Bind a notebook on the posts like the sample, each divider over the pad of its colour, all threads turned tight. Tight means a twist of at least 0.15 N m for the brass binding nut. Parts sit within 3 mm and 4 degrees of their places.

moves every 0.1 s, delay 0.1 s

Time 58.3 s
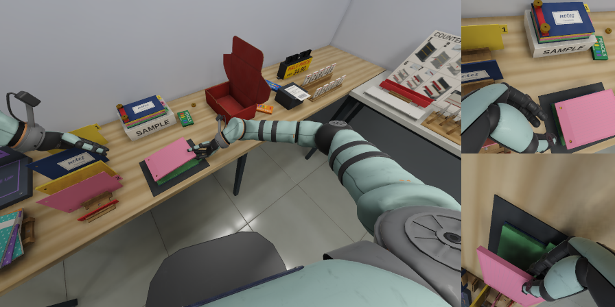C556 R468620332405491471493599490002t513530605i520544606m504546605e575575315 L415590311583556498547429447019t513477605i517445605m503444605e371555226

R500499499501499500500t504516495i497490496m500497499 L492499490506501506500m500501500
R500498498501499498500t501505499i499497499m500499500 L487499485510501508500
R501497498501500496500t500499500i500501500m500501500 L484499483512501509500t500499500i500501500
R501497499502500493500t500499500m500502500 L483499482512502510500
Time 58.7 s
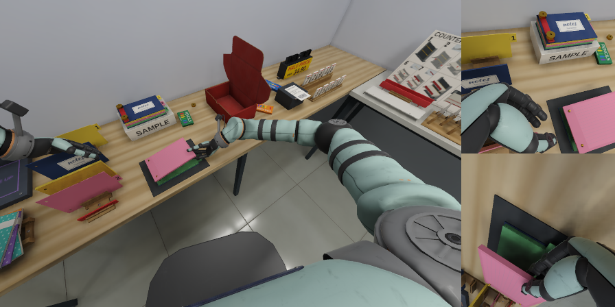C556 R468621331405496470498600491005t513528606i520545606m504547605e574573315 L408591305575566507554445436018t513476605i517445605m503445605e370550215

R501497499503499491500t500499500i500502500m500502500 L484499481512502510500e501483470
R501499499505499488500t500498500i500502500m500503500e494488504 L483500481513502510500m500501500e503477469
R501501500507499487500t500496499i500507499m500506500e488475510 L483500481513502510500e506468472
R501502500507500488500t500495499i500512499m500508500 L486502483511502509500e507472476
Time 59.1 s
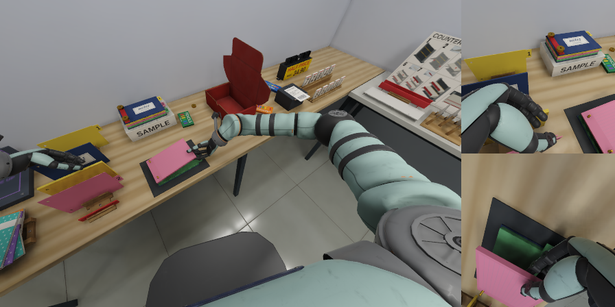C556 R468622332406512469514599498010t513527606i520548606m504550605e571565319 L401592298565574517559465427017t513476605i517446605m503446605e372538201

R502500501506500488500t500497499i499510498m500505500 L489503485510502508500e505495478
R501501500506500488500i497507498m500501500 L488505483511502508500t500499500e503524470
R501502499507499487500i497500499 L484507481512502509500
R504502501506499490500t500501500i499497501m500501500 L484510482511501509500
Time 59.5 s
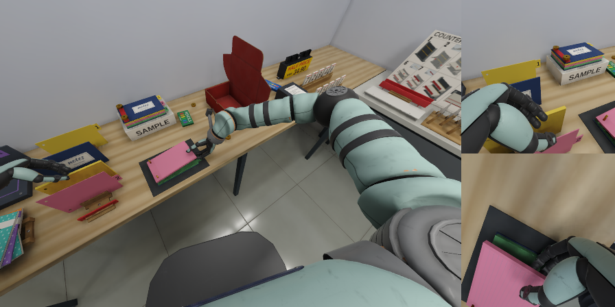C556 R469623332410533471532594508019t513524605i518558604m504554605e564553322 L394594292556578528559486421017t513475605i517446605m503446605e374545188

R508501505 L489512486509500508500
R512500508501500499500 L495509492506501505500
R516500509 L499503497
R519498510t500499500m500502501
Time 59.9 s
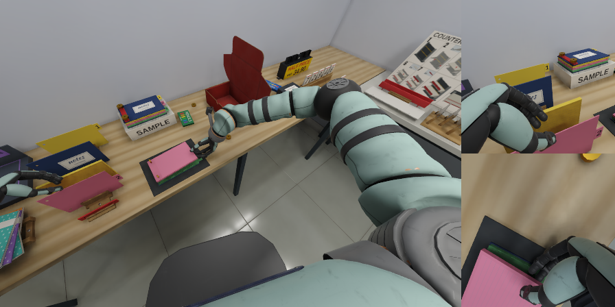C556 R474624335412537472536593511017t513525605i518554605m504554605e566551322 L391599288550580535559498419016t513475605i517446605m503446605e377554181

R522494511
R520484510501500501500t500497500i500502500m500502500
R516469507502499504500
R507466503504498508500i500503500m500502500
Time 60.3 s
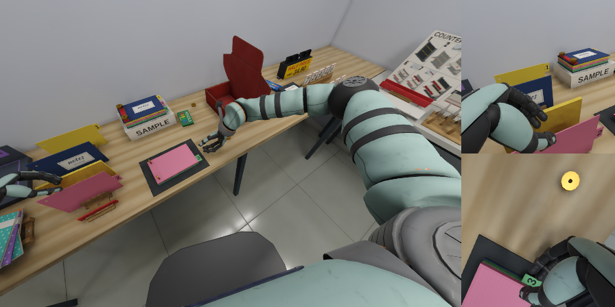C556 R482617340411535472533594513021t513523605i518556605m504556605e575548321 L391599288550579535559498419016t513475605i517446605m503446605e377554180

R497476501507497511500m500501500
R492485499508496513500
R489489498508496515500t500499500
R488491498509496515500
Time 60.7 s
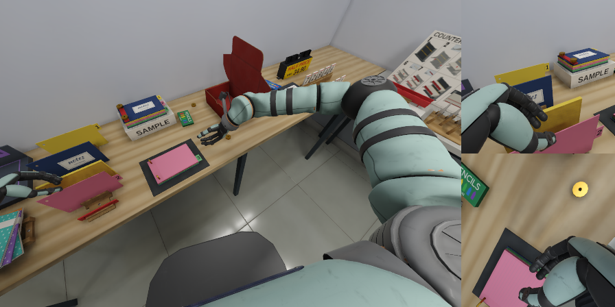C556 R478609340407521470514596524023t513522605i518557605m503557605e580550320 L391599288550579535559498419016t513475605i517446605m503446605e377554180

R488491498509496515500
R488490498509496515500
R488491498509496515500
R488491498508496515500
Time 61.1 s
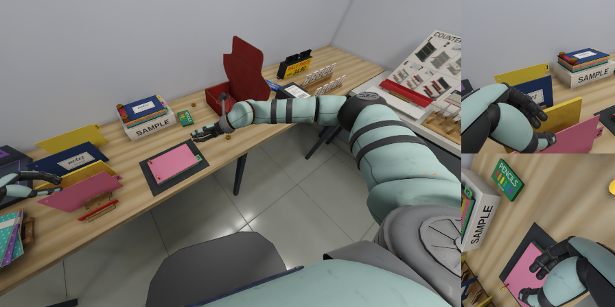C556 R472605339406504466490592538024t513521605i518558605m503557605e581560318 L391599288550579535559498419016t513475605i517446605m503446605e377554180

R489491498508496515500
R488491498509496515500
R488491498509497515500
R488491498509496515500
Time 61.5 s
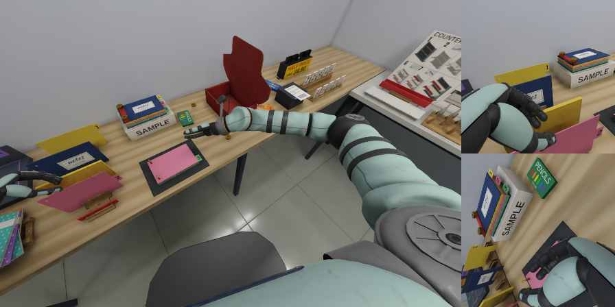C556 R466601338409488459468582548024t513521605i518558605m503557605e580573314 L391599288550579535559498419016t513475605i517446605m503446605e377554180

R488491498509496515500
R491493498506498511500
R497496499503499505500
hold
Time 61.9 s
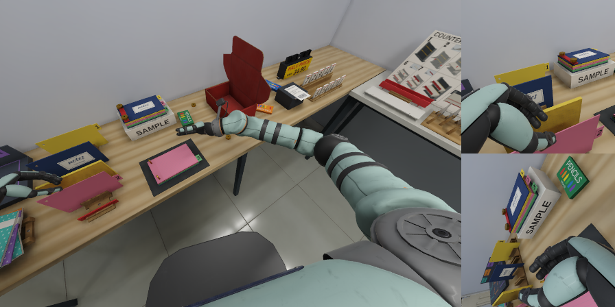C556 R462598338414478454454571553024t513521605i518558605m503557605e576584310 L391599288550579535559498419016t513475605i517446605m503446605e377554180

hold
hold
Le501510501
Le505530498
Le508541499
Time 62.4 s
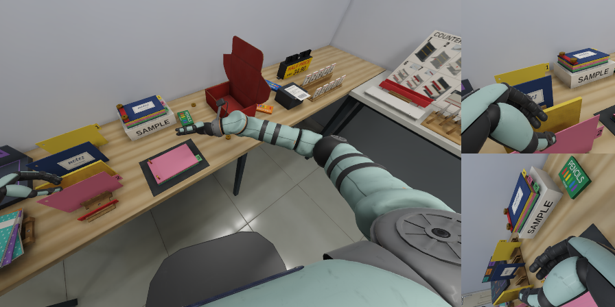C556 R462598338414478454454571553024t513521605i518558605m503557605e576584310 L390599288550580535559498419016t513475605i517446605m503446605e378560180

Le510543501
Le512544505
Le513539507
hold
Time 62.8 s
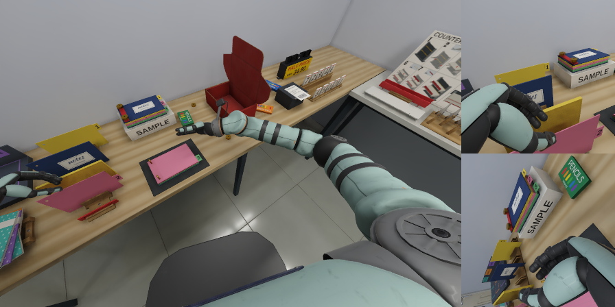C556 R462598338414478454454571553024t513521605i518558605m503557605e576584310 L391599288550579535559498419016t513475605i517446605m503446605e383579181

hold
hold
hold
L501507500
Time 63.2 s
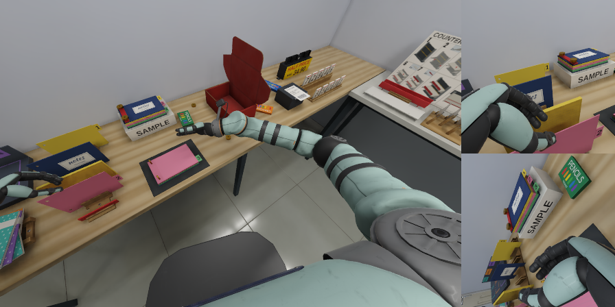C556 R462598338414478454454571553024t513521605i518558605m503557605e576584310 L390599288550579535559498419016t513475605i517446605m503446605e384580181

L502515500499500500500e505512502
L502516499
L501515499
L501514499
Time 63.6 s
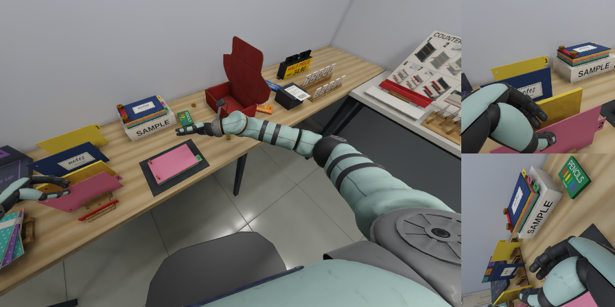C556 R462598338414478454454571553024t513521605i518558605m503557605e576584310 L391607288550580534559497419016t513475605i517446605m503446605e386584181

L501512499
L501507499
hold
hold
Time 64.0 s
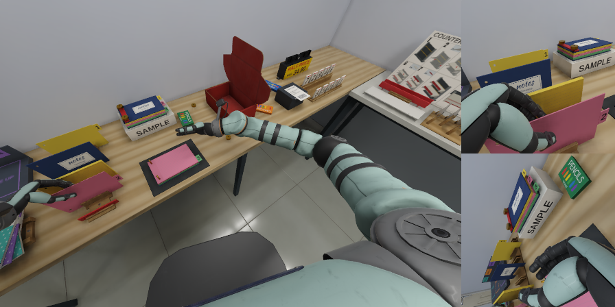C556 R462598338414478454454571553024t513521605i518558605m503557605e576584310 L391611288550580534559497419016t513475605i517446605m503446605e388587181

Lt500497500i500503500m500503500
Lt500495500i500506500m500505500
Lm500505500
Lt499495500i500506500m500505500
Lt499495500i500506500m500506500
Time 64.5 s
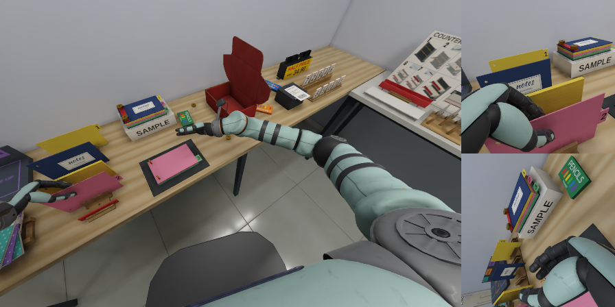C556 R462598338414478454454571553024t513521605i518558605m503557605e576584310 L391611288550580534559497419006t513470605i517452606m503451605e388587181

Lt500495500i500506500m500506500
Lt500495500i500505500m500505500
Lt500498499i500503499m500501499
Lt501493497i500505498m501502498
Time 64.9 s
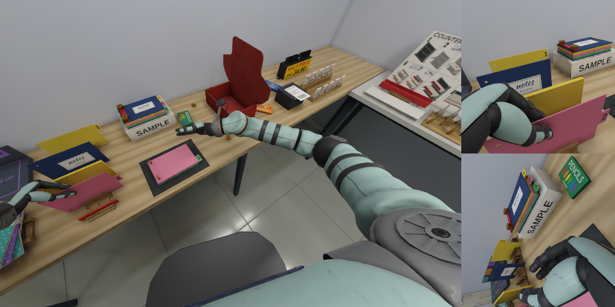C556 R462598338414478454454571553024t513521605i518558605m503557605e576584310 L391611288550580534559497419000t512467605i518456606m503456606e388587181

Lt501488495i499507497m501503498
Lt502487495i499508497m501504498
L501497500i499508496
L501493499
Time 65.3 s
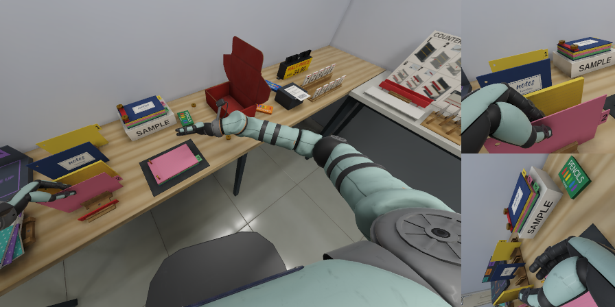C556 R462598338414478454454571553024t513521605i518558605m503557605e576584310 L391610288550580534559497419000t513466604i517457605m504456605e388587181

L501487499m500504498
L501477499i500508497
L501466499
L501457499e486476504
